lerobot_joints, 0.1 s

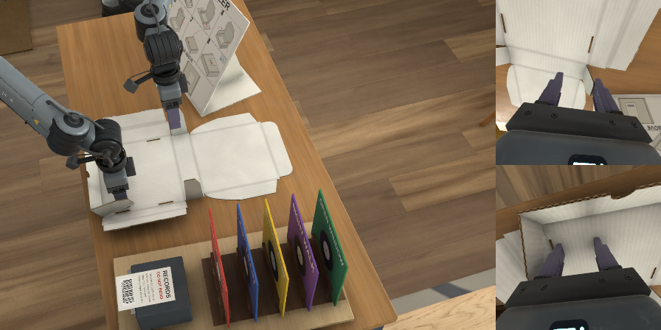R joints -3 20 -25 79 -38 -62 -2, 323 -215 15, 0 0 -100, -90 44 0, 56. L joints -9 4 -52 93 33 -78 83, 262 -7 97, 7 -3 -100, -90 42 -8, 56. Torso joints 713. Base. Camera 1112 -497 1181, -45 39 -80, 65 76 1
{"right_j1.pos": -3.3, "right_j2.pos": 20.4, "right_j3.pos": -24.6, "right_j4.pos": 79.1, "right_j5.pos": -38.2, "right_j6.pos": -61.7, "right_j7.pos": -2.0, "right_grip.pos": 60, "left_j1.pos": -9.2, "left_j2.pos": 4.0, "left_j3.pos": -51.5, "left_j4.pos": 92.6, "left_j5.pos": 33.3, "left_j6.pos": -77.6, "left_j7.pos": 83.1, "left_grip.pos": 60, "t1.pos": 713.2, "forward.pos": 0.0, "left.pos": 0.0, "turn_left.pos": 0.0}

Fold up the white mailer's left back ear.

{"right_j1.pos": -2.9, "right_j2.pos": 20.5, "right_j3.pos": -26.0, "right_j4.pos": 77.4, "right_j5.pos": -36.5, "right_j6.pos": -60.3, "right_j7.pos": -2.8, "right_grip.pos": 60, "left_j1.pos": -6.3, "left_j2.pos": -0.1, "left_j3.pos": -48.5, "left_j4.pos": 87.7, "left_j5.pos": 30.6, "left_j6.pos": -77.1, "left_j7.pos": 81.6, "left_grip.pos": 60, "t1.pos": 712.1, "forward.pos": -0.1, "left.pos": 0.1, "turn_left.pos": 0.0}
